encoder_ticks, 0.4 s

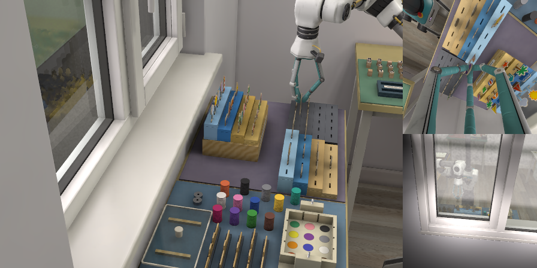R joints 148 25 -92 101 124 -97 71, 602 -16 170, 0 0 -100, 99 10 0, 0, tips 0 -9 199, 5 3 199, -3 2 200. Torso joints 96. Base. Camera 453 1395 937, 26 -80 -54, -95 -31 0
3734,2330,999,3193,3462,947,2861,0,0,-9,199,5,3,199,-3,2,200,96,0,0,2048

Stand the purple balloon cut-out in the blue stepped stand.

3695,2257,978,3178,3423,1009,2897,10,0,4,194,-12,-6,192,15,-9,191,95,0,0,2048
